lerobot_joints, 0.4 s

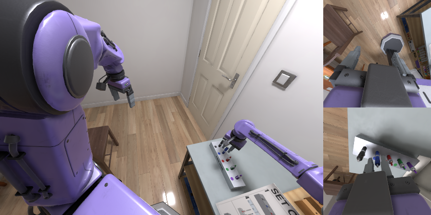R joints 83 24 79 66 -63 -90 90, 603 -143 119, 0 0 -100, -36 -93 0, 24. L joints 170 -14 -38 113 42 -81 -21, 382 411 422, 0 0 -100, 0 -100 0, 94. Torso joints 796. Base. Camera 122 42 757, 63 37 -68, 51 -86 0
{"right_j1.pos": 83.4, "right_j2.pos": 24.2, "right_j3.pos": 79.0, "right_j4.pos": 65.7, "right_j5.pos": -63.3, "right_j6.pos": -89.5, "right_j7.pos": 89.6, "right_grip.pos": 26, "left_j1.pos": 169.7, "left_j2.pos": -13.9, "left_j3.pos": -38.2, "left_j4.pos": 113.0, "left_j5.pos": 41.7, "left_j6.pos": -81.0, "left_j7.pos": -20.9, "left_grip.pos": 100, "t1.pos": 795.7, "forward.pos": 0.0, "left.pos": 0.0, "turn_left.pos": 0.0}

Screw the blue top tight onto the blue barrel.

{"right_j1.pos": 79.6, "right_j2.pos": 24.6, "right_j3.pos": 85.3, "right_j4.pos": 65.6, "right_j5.pos": -66.9, "right_j6.pos": -93.4, "right_j7.pos": 34.9, "right_grip.pos": 26, "left_j1.pos": 169.6, "left_j2.pos": -13.9, "left_j3.pos": -38.2, "left_j4.pos": 113.1, "left_j5.pos": 41.7, "left_j6.pos": -80.8, "left_j7.pos": -21.0, "left_grip.pos": 100, "t1.pos": 796.7, "forward.pos": 0.2, "left.pos": 0.0, "turn_left.pos": 0.0}
